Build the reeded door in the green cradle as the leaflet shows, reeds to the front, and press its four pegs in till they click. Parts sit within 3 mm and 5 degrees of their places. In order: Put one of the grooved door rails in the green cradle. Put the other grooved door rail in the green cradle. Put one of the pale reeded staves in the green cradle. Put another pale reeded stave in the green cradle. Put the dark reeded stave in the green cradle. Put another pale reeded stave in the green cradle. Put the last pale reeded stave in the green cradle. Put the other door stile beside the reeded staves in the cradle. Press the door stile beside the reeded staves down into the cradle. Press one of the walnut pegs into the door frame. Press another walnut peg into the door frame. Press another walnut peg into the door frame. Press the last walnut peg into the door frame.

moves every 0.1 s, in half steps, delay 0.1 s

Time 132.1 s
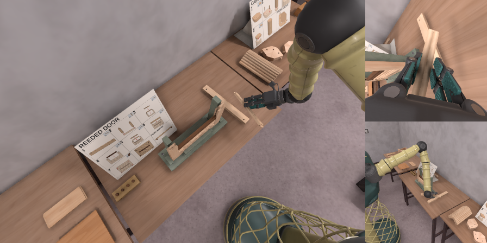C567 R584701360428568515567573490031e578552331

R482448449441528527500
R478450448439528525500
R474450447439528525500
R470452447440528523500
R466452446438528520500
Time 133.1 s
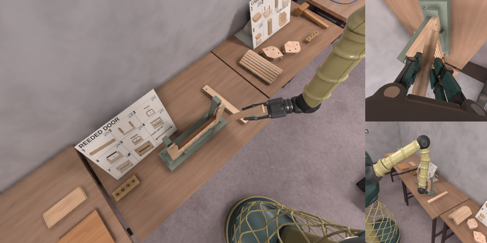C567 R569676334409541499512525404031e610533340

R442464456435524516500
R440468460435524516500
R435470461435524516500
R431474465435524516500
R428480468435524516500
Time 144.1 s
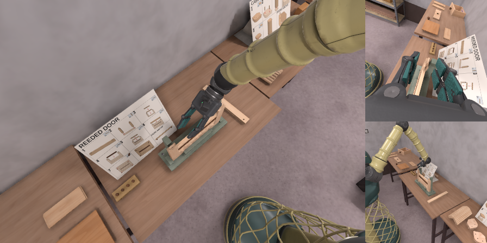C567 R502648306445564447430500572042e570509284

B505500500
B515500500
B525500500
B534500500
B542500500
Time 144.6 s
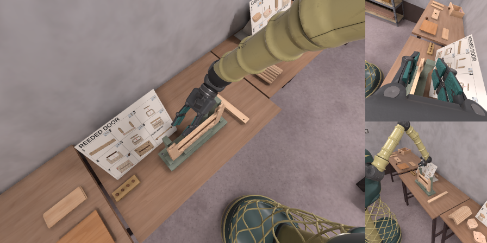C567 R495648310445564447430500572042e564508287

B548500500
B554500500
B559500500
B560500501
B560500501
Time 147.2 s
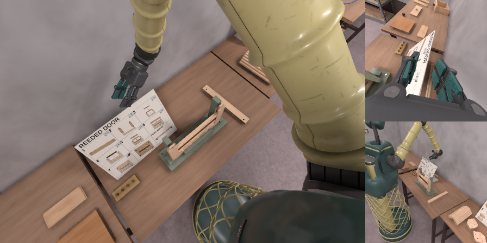C567 R435648340445564447430500572042e504509316

R480510572504506503500
R468526574506506501500
R458544562508508501500
R450564537508508499500
R449578512511506496500
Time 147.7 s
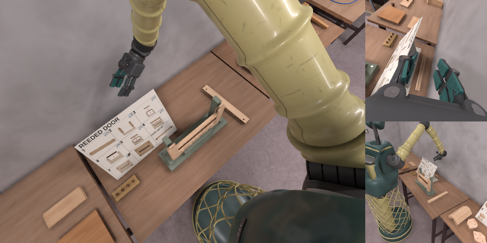C567 R427655357442566453434496575050e500518324

R453588492511504492500
R458590481512502490500
R463592476512502488500
R466594474514502486500
R466594472515498482500
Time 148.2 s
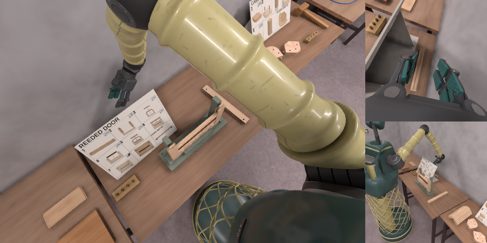C567 R415682354449577461435495576050e483539319

R468596471516498478500
R470594471516498476500
R474588472516496476500
R478580474514496478500
R479572476511498483500
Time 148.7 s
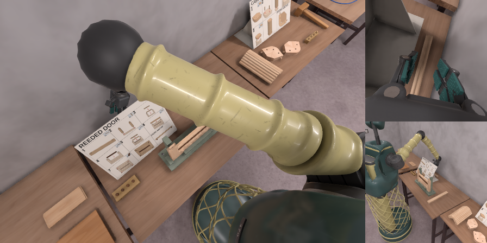C567 R408704347466589470431499573050e470555306

R483564481508498489500
R484554483505498495500
R488544486
R490536488502500498500
R493528491
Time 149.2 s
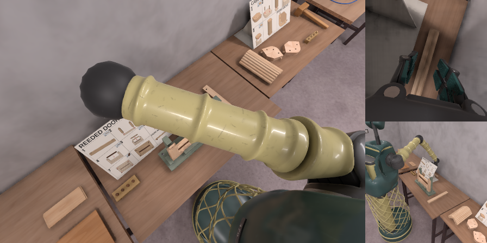C567 R404720342473593473430501572050e464571298

R495516493
R499506496
R500502498
hold
hold
hold
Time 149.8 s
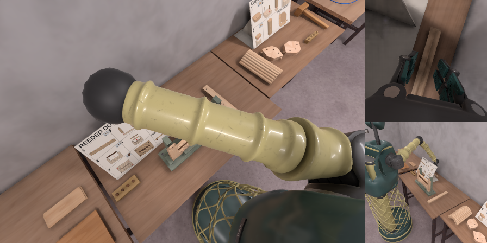C567 R403723341474593474430500572050e463575298

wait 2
R500510500500502502500
R498522502
R498526502
R498520502500502500500
R500510500
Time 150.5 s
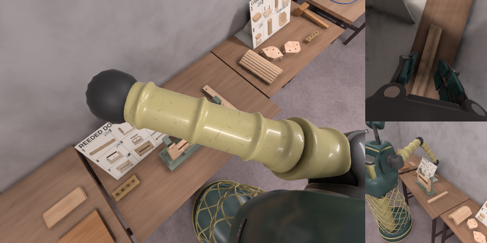C567 R402727341473593474431500572050e463578299

hold
hold
R500500500500500500460
R500500500500500500460
R500500498500500500460
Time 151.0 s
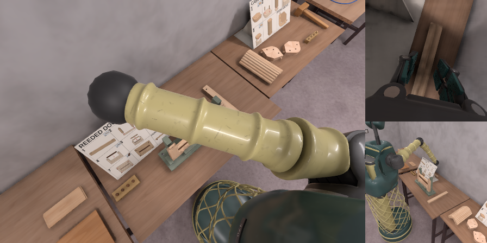C567 R402728342473593474432500573049e463579299

R500498498500500500466
hold
hold
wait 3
R502492498
R504482499
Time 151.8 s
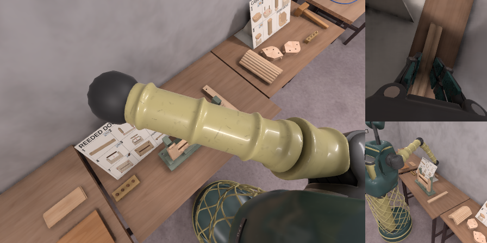C567 R402728341473593474432500573031e463578299

R508464501
R511444506e509448497
R518422515
R523408522
R524402526
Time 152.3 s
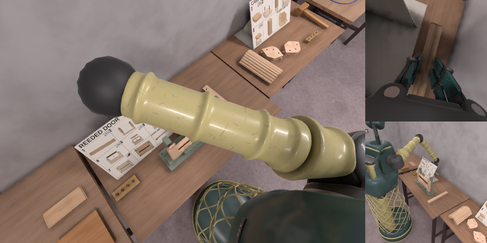C567 R406711344472593474432500573031e466563298

R525400524
R525400522
R525398518500500500500
R526398514499500504500
R526396512502502511500
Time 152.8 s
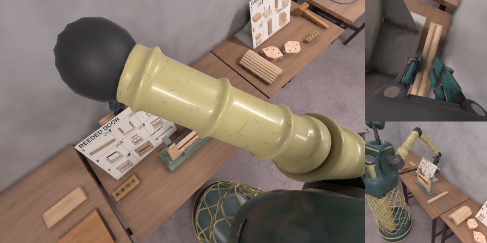C567 R413684350471592475432498573031e472542295

R525396508505506519500
R526396504506510525500
R525396498507510532500
R524398492507510532500
R525398486505510529500
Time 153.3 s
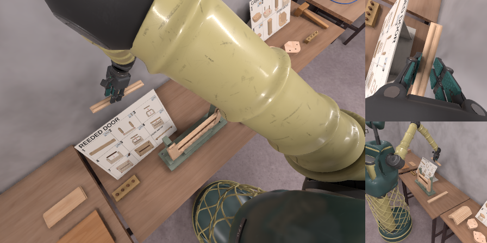C567 R419659351449585483440480577031e485520295

R524400479506508525500
R525400470505506521500e570422471
R524404461504506515500e565428458
R522410453502504511500e560436443
R519416442
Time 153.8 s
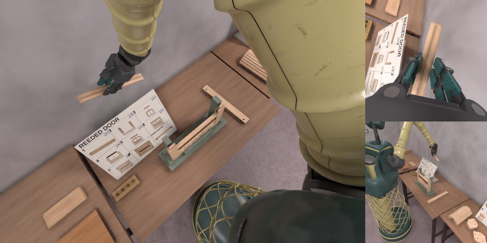C567 R426632344433573491452465580031e505497288

R517428432
R513440421499498496500e550458427
R504468413497496491500e550464463
R495498416496494487500e542474503
R482536436495492481500e506500525
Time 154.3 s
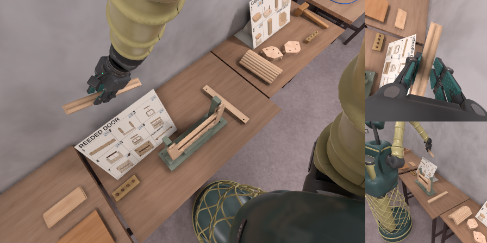C567 R429618321436576490449468580031e521483271

R472566461494490477500e467524539
R465586490493490470500e433548542
R463590514491488468500e409568526
R467586531491488466500e408578530
R472576536493490468500e417578527
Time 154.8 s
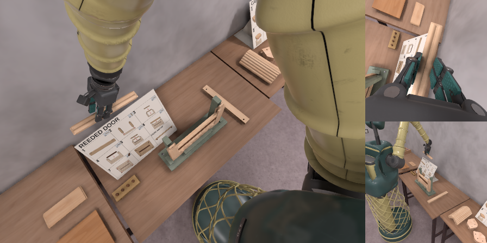C567 R420639320461589478435490575031e503497280

R481554533496492477500e433564512
R488532522498496488500
R496512510499498494500
R502502502
hold
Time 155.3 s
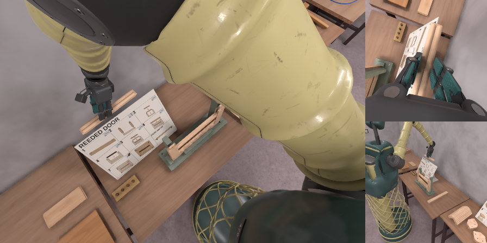C567 R418648325473593474431500572031e493507282

hold
R498500498
hold
R498498498
hold
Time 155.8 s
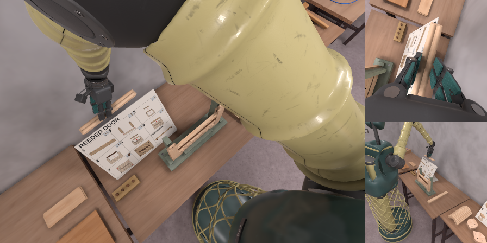C567 R417648325473593474431500572031e493507282

hold
hold
B498500500
B490500500
B478500500
B467500500
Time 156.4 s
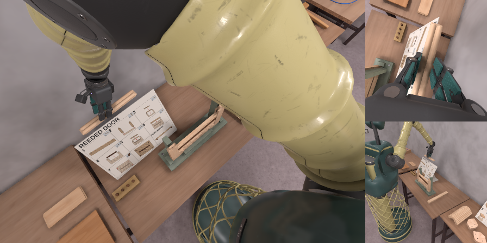C567 R418648324473593474431501572031e494507281

R507492495 B457500500
B448500500
B442500500
B438500499
B434500499
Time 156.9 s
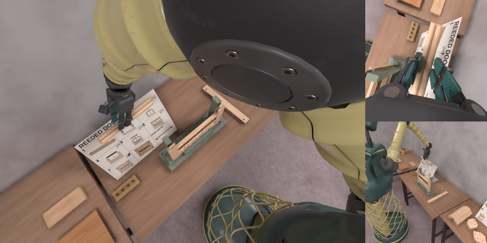C567 R441648313473593474431500572031e517507270

B435500500
B437500500
B442500499
B448500499
B456500500
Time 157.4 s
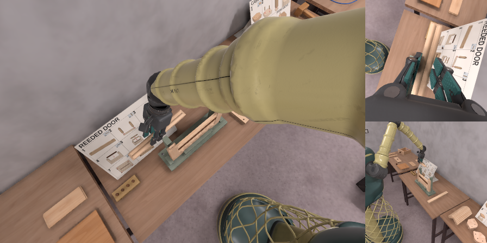C567 R475648298473593474431500573031e552507253

B466500500
B478500500
B490500500
hold
hold
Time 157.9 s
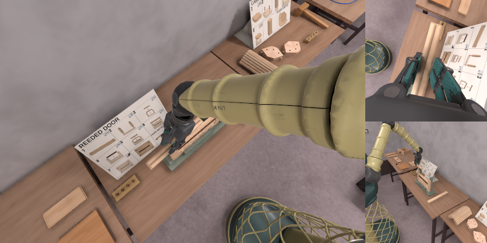C567 R487647292473593474431500573031e562507249

hold
hold
hold
hold
hold
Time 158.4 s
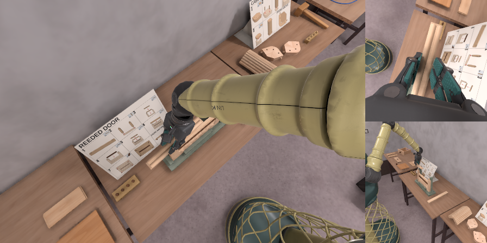C567 R486648292473593474431500573031e562507249

hold
hold
hold
hold
R502500500
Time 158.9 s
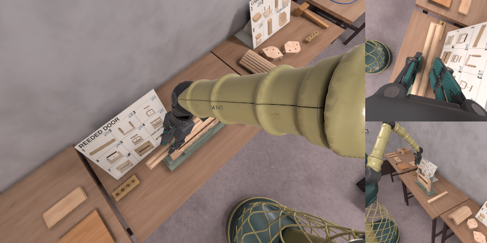C567 R486648292473593474431500573031e562507249

R504500501
hold
hold
hold
R502498498494508501500
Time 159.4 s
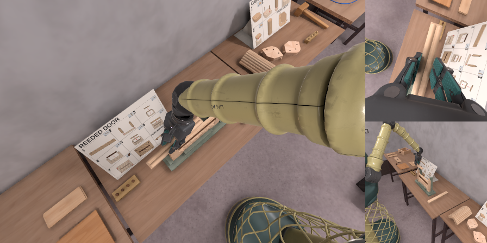C567 R486648292473593474431500573031e562507249

R506496499488518502500
R510496502479530507500
R514496502468542507500
R516494503462548508500
R518494501458550508500
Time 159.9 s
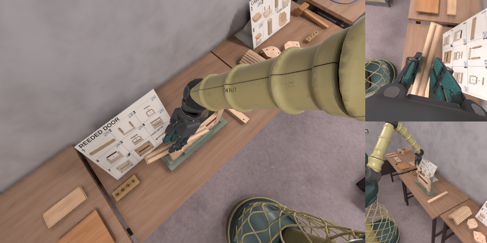C567 R489647293459584465456516589031e568504262

R518494501457550505500
R518494501455548505500
R518494501453548503500
R518494503449546500500
R518494503448544498500
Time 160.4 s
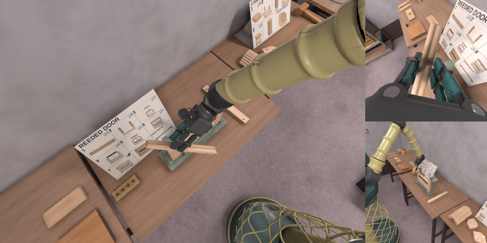C567 R494645293438565456497554584031e580503284

R520496503446542497500e545516584
R520496503446540497500e548520583
R520494503444540495500e546522578
R520494503442536493500
R520494503440534493500
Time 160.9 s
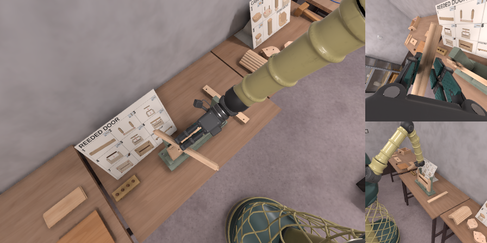C567 R499644294423544455527587541031e592509305

R522496503438534492500
R521496505438532492500
R523498506436530492500
R521498505437528490500
R522496503437528490500e556544566
